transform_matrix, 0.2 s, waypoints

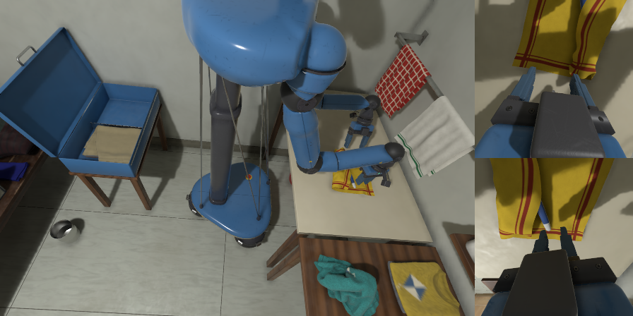R 535 -164 332, 0 0 -100, 98 19 0, 27. L 546 40 337, 0 -41 -91, -100 0 0, 70. Base. Camera -110 -730 1215, 6 58 -81, 99 4 10
right matrix: -0.192 0.981 0.003 0.535 0.981 0.192 -0.001 -0.164 -0.001 0.002 -1.000 0.332; gripper: 0.027
left matrix: -0.004 -1.000 0.002 0.546 -0.912 0.003 -0.409 0.040 0.409 -0.003 -0.912 0.337; gripper: 0.070
base: 0.000 0.000 0.000

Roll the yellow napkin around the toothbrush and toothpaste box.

right matrix: -0.231 0.973 0.001 0.523 0.973 0.231 -0.001 -0.162 -0.001 0.001 -1.000 0.325
left matrix: -0.003 -1.000 0.000 0.534 -0.863 0.002 -0.506 0.048 0.506 -0.001 -0.863 0.333
